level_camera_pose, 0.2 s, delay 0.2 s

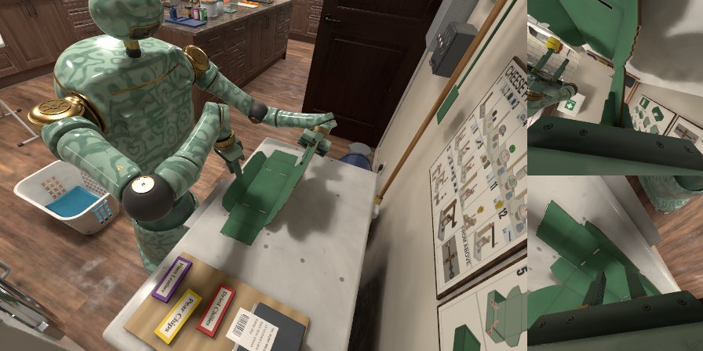R -54 554 576, 25 97 -1, -58 16 80, 34. L 182 547 641, -45 26 -86, 89 26 -38, 2. Base. Camera 656, 5 70 72, 100 -7 0
R487638394525597499442516580034 L546637410455526414589526462002 B500500500

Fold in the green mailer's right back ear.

R488635378516594529498471596034 L545637410455526414589526462000
